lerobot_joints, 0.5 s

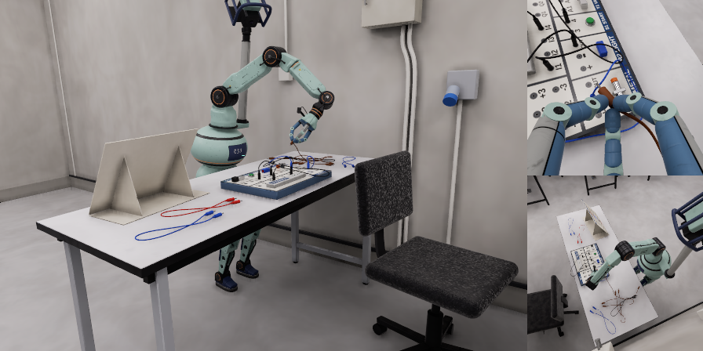R joints -10 46 82 -35 79 -104, 477 -49 914, -33 -61 -72, -72 66 -23, 6, tips 0 -18 147, 11 0 143, -5 -1 141. Torso joints 277. Base. Camera 1510 -1540 1174, -62 75 -23, 78 63 -3
{"j1.pos": -10.2, "j2.pos": 46.1, "j3.pos": 81.5, "j4.pos": -35.0, "j5.pos": 78.7, "j6.pos": -104.1, "grip.pos": 4, "thumb_x.pos": 0.0, "thumb_y.pos": -17.6, "thumb_z.pos": 147.0, "index_x.pos": 11.0, "index_y.pos": -0.5, "index_z.pos": 143.4, "middle_x.pos": -4.6, "middle_y.pos": -0.6, "middle_z.pos": 140.6, "t1.pos": 276.9, "forward.pos": 0.0, "left.pos": 0.0, "turn_left.pos": 0.0}

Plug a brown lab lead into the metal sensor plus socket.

{"j1.pos": 3.8, "j2.pos": 50.0, "j3.pos": 65.7, "j4.pos": -6.0, "j5.pos": 87.3, "j6.pos": -133.4, "grip.pos": 4, "thumb_x.pos": 0.0, "thumb_y.pos": -16.3, "thumb_z.pos": 146.9, "index_x.pos": -2.4, "index_y.pos": 0.2, "index_z.pos": 137.3, "middle_x.pos": 12.1, "middle_y.pos": -5.2, "middle_z.pos": 128.2, "t1.pos": 276.9, "forward.pos": 0.1, "left.pos": 0.1, "turn_left.pos": 0.0}
